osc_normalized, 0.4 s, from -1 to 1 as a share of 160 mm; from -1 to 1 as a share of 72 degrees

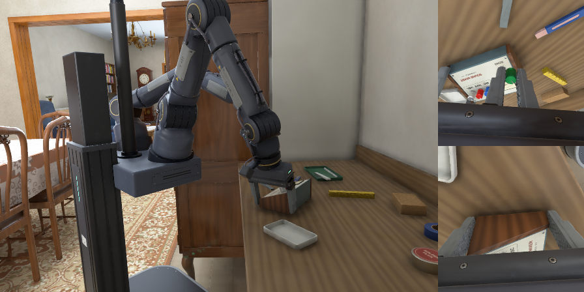R 116 -574 24, 26 4 -96, -16 99 0, 94. L 253 -468 98, -1 -52 -85, 95 -27 15, 14. Camera -482 -1025 324, 66 73 -18, 74 -67 -4

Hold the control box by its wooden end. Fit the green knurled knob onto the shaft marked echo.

[-0.004, 0.031, -0.001, -0.001, 0.000, -0.005, -0.45, -0.151, -0.201, -0.082, -0.014, -0.049, -0.117, 0.99]
